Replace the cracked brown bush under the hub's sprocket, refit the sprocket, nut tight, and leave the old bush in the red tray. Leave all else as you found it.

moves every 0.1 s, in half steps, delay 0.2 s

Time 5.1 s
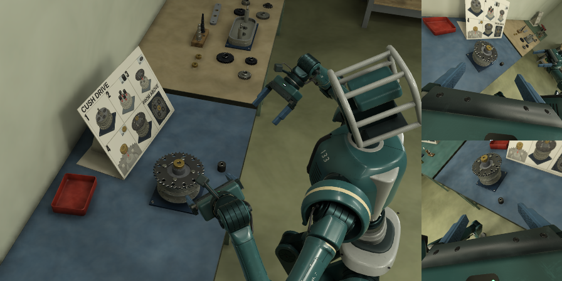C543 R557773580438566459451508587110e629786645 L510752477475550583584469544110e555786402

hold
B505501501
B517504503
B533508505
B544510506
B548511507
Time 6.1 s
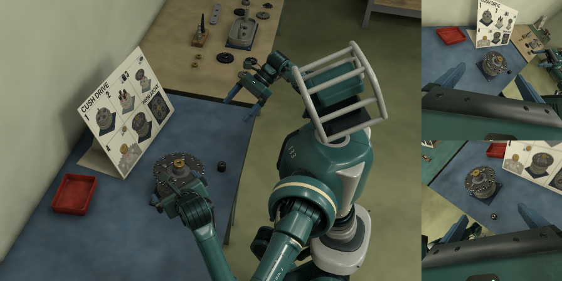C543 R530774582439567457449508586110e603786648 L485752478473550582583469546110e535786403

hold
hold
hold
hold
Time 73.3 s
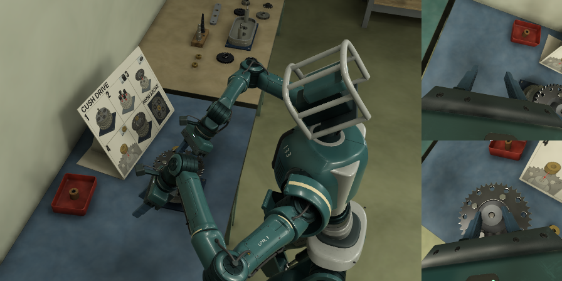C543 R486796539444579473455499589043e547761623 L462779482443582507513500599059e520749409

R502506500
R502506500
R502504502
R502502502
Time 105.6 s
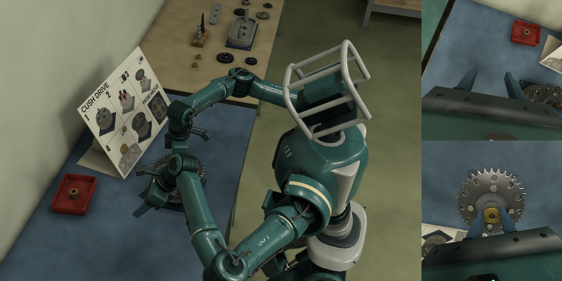C543 R488797540500600499510499400034e535753597 L462779482443582507513500599059e520749409

R500500500500596500500
R500500500500604500500
R500500500500608500500
R500500500500610500500
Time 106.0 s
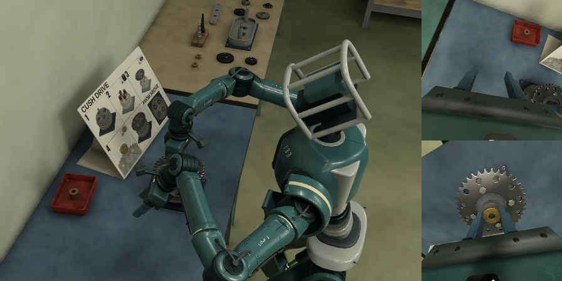C543 R488797540500600500455500411034e535753598 L462779482443582507513500599059e520749409

R500500500500610498500
R500500500498612498500
R500500500500610500500
R500500500500610500500
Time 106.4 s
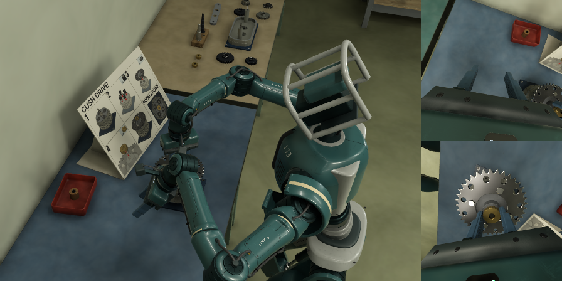C543 R488797540500600500403500474034e535751597 L462779482443582507513500599059e520749409

R500500500500610500500
R500500500500608500500
R500500500500600500500
R500500500500590500500
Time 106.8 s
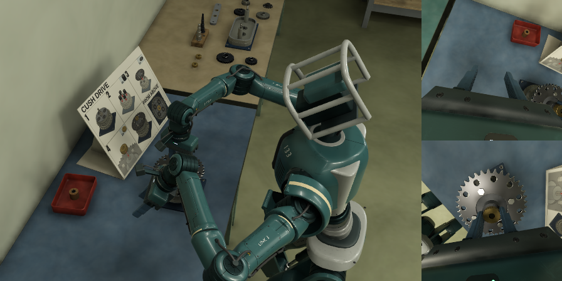C543 R488797540500600501416500554034e535750597 L462779481443582507513500599059e520749409

R500500500500578500500
R500500500498570500500
R500500500498570500500
R500500500500574498500
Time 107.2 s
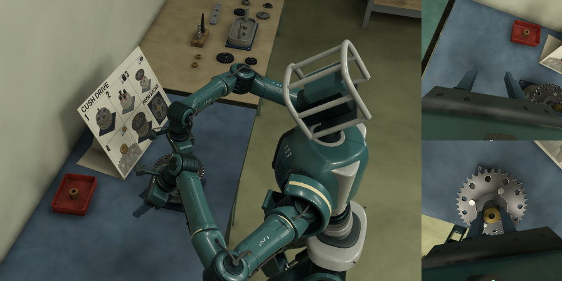C543 R488797540500600501466499594034e535749597 L462779481443582507513500599059e520749409

R500500500500578498500
R500500500498578500500
R500500500498580500500
R500500500500478500500
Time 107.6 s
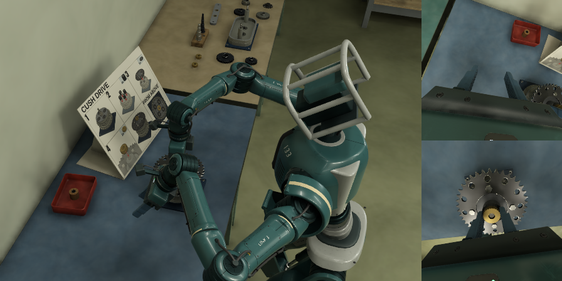C543 R488797540500600501520499598034e535748597 L462779482443582507513500599059e520749409

hold
hold
hold
hold
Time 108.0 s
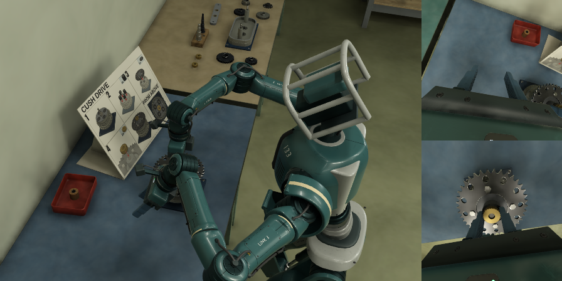C543 R487797540500600500518500598034e536748597 L462779482443582507513500599059e520749409

R500500500500498500516
hold
hold
hold
hold
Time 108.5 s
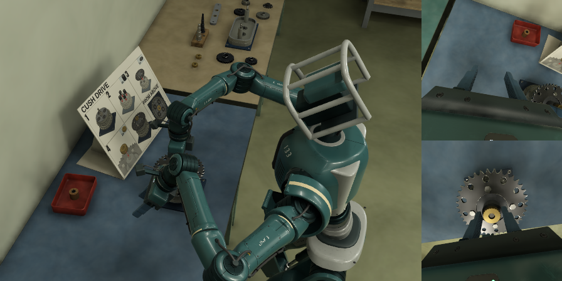C543 R487797540500600500517500598047e536748597 L462779482443582507513500599059e520749409

hold
R500496500
R500484500
R502468502500500502503
R508450507499496506500
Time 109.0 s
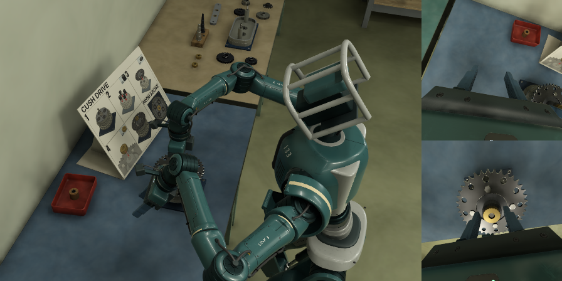C543 R487796540500600500517500599050e536748597 L462779482443582507513500599059e520749409

R515444513499490515507
R521458520501484522500
R526472523500482527505
R526480523498480527500
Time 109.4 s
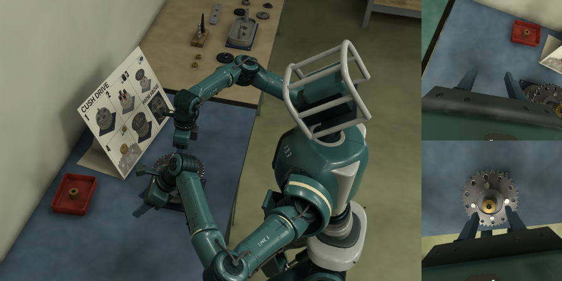C543 R490786542492600500512501599058e538743600 L462779481443582507513500599059e520749409

R526482525498480527505
R528480525498480527500
R528480523500480527505
R528480523500480527500
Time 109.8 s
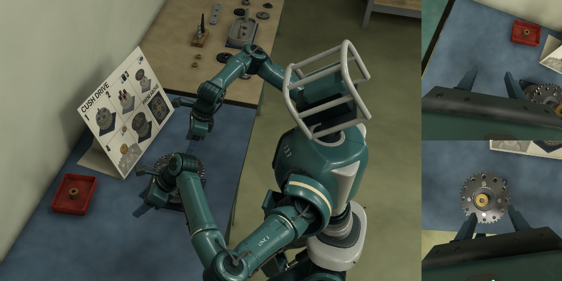C543 R496782547472596496496503600068e545740613 L462779482443582507513500599059e520749409

R528480523498480527505
R529480522498480527500
R527482519499482525500
R519486514500488518500
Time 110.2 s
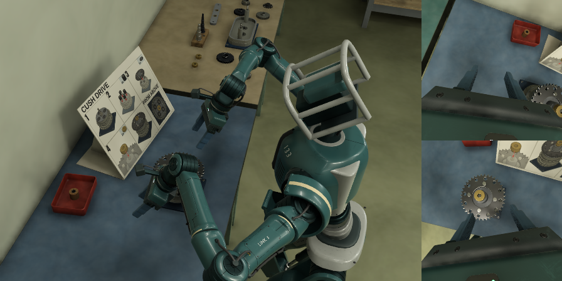C543 R502777552453588489480502598078e554740626 L462779481443582507513500599059e520749409

R512492510500492510500
hold
R500500500500500502503
hold
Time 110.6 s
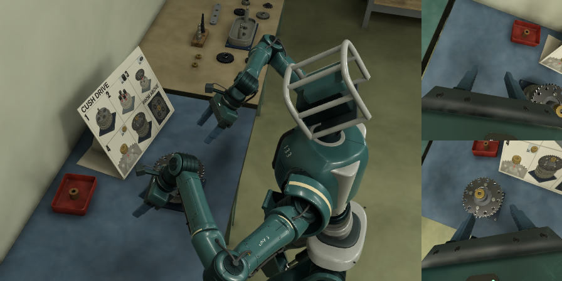C543 R506774555444581484472499596078e561742633 L462779482443582507513500599059e520749409

R500500500500500500500
hold
hold
hold
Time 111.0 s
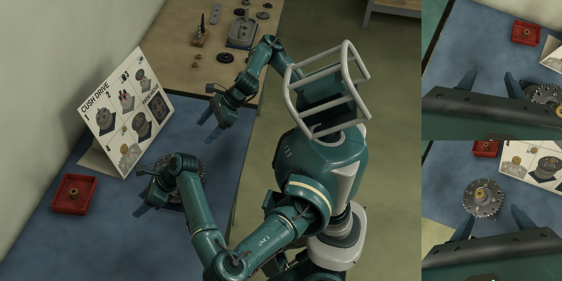C543 R505774555443581484472499596081e561742633 L462779481443582507513500599059e520749409

hold
hold
hold
hold
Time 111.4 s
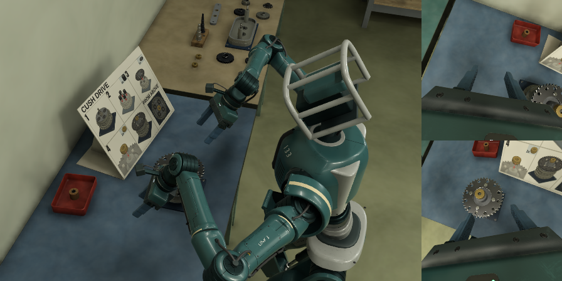C543 R505774555443581484472499596081e561742633 L462779482443582507513500599059e520749409

hold
hold
hold
hold
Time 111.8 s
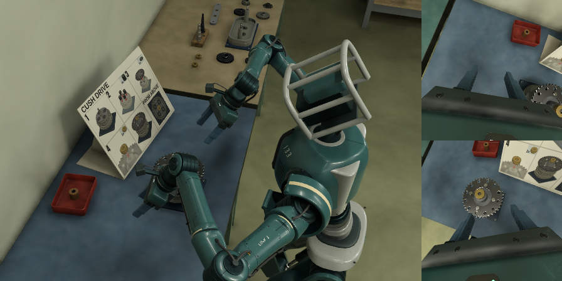C543 R505774555443581484472499596081e561742633 L462779482443582507513500599059e520749409

done
